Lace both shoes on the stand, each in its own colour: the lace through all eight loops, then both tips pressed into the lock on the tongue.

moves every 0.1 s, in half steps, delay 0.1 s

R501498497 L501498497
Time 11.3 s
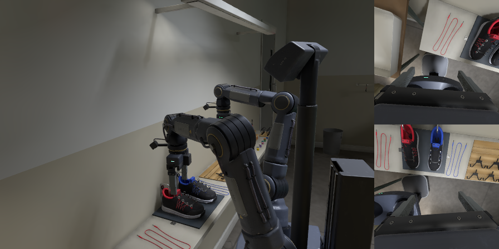C513 R542589555500600500529500596110e598541501 L489606461500600500529500596110e525541391

R501504497 L501504497
R501518497e500518500 L501518497e500518500
R504534498e502536499 L501536497e500536500
R504546498e502544499 L504546498e500544500
R501548497e501542497 L504548498e500542500
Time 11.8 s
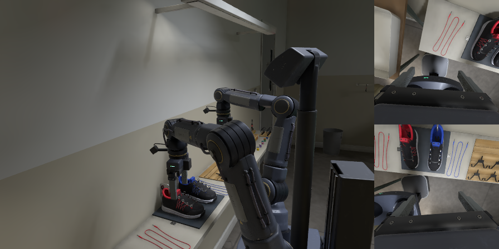C513 R542595555500600500530500596110e598544501 L489611461500600500529500596110e525545392

R501542497e499542498 L501544497e500542500
R501530497e500542500 L501532497e502542499
R501514497e501528502 L501514497e502528499
R503502497
hold
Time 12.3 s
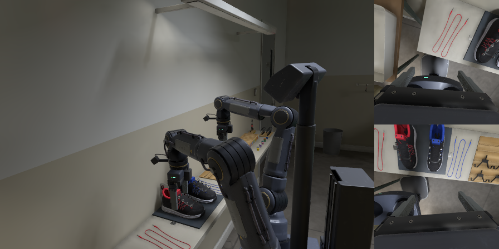C513 R542604555500600500529500596110e598555501 L489620461500600500529500596110e525555392

hold
hold
hold
B498494496
B493482488
L505498502 B487468480
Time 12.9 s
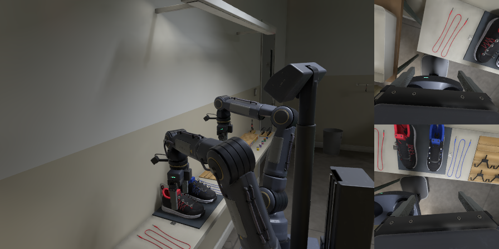C513 R543603555500600500530500595110e599555502 L489620462500600500530500595110e525555393

B483457473
B480449468
B479447466
B478447466
B480452469
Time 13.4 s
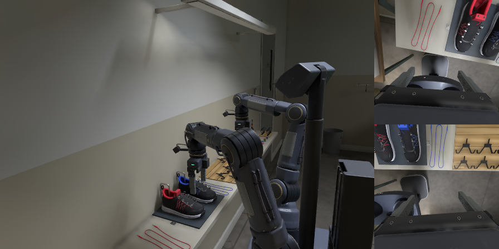C513 R572603578500600500540500592110e622555518 L510620491500600500540500592110e538555417

B483458473
B488470480
B494482489
hold
hold
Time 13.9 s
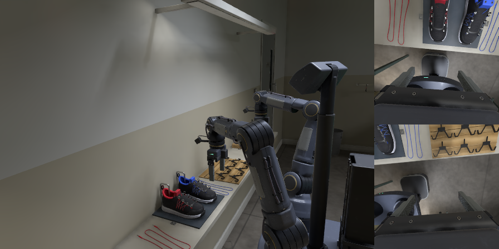C513 R600604595500600500548501588110e643555530 L529620513500600500548501588110e550555437

hold
hold
hold
hold
hold
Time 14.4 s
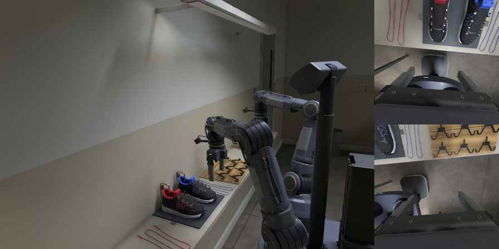C513 R599604594500600500547500588110e643555531 L529620513500600500547500588110e550555437

R482500484501500502460 L493500490502500499460
R461504471501502502460 L485500480504498498460
R439508455503502503460 L476500469506498498460
R423510442503502503460 L472502464507498497500
R417510438502502504460 L468502462507496497460
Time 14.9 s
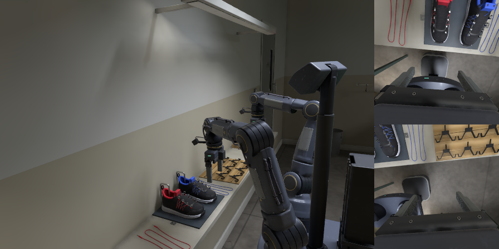C513 R590605589499600501548500588092e643555531 L525620509501600502547498588105e550555434

R415512439502502506460 L468502462507496497460
R415514439502502506460 L468502462507498497460
R414516437502502506467 L468502462508498499460
R415516439502502506500 L469502463508496499466
R415516441502502506500 L469504463507496497500
